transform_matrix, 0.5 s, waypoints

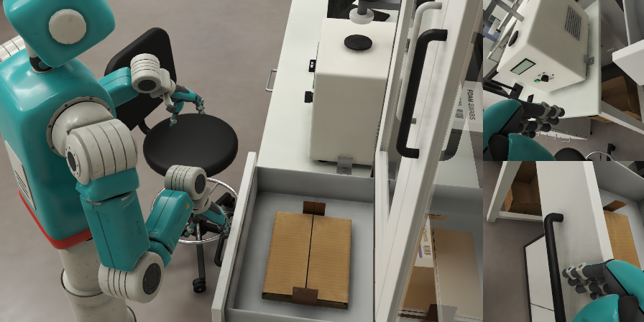R 219 -93 85, -30 6 -95, 93 -18 -31, 63, tips 10 -8 81, 14 70 82, 3 70 83, -8 70 80, -18 67 68. L 325 130 185, 0 0 -100, -100 0 0, 63, tips 10 8 81, 14 -69 82, 3 -70 83, -8 -70 80, -19 -69 68. Camera -195 -814 1007, 43 61 -66, 81 -58 -1
right matrix: 0.195 0.934 -0.299 0.219 0.981 -0.184 0.063 -0.093 0.004 -0.306 -0.952 0.085; gripper: 0.063; thumb: 0.010 -0.008 0.081; index: 0.014 0.070 0.082; middle: 0.003 0.070 0.083; ring: -0.008 0.070 0.080; little: -0.018 0.067 0.068
left matrix: 0.000 -1.000 -0.003 0.325 -1.000 0.000 0.002 0.130 -0.002 0.003 -1.000 0.185; gripper: 0.063; thumb: 0.010 0.008 0.081; index: 0.014 -0.069 0.082; middle: 0.003 -0.070 0.083; ring: -0.008 -0.070 0.080; little: -0.019 -0.069 0.068

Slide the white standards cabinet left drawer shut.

right matrix: 0.337 0.934 -0.119 0.296 0.941 -0.337 0.019 -0.163 -0.022 -0.118 -0.993 0.078; index: 0.014 0.069 0.082; little: -0.019 0.070 0.067
left matrix: 0.000 -1.000 -0.001 0.325 -1.000 0.000 0.002 0.131 -0.002 0.001 -1.000 0.184
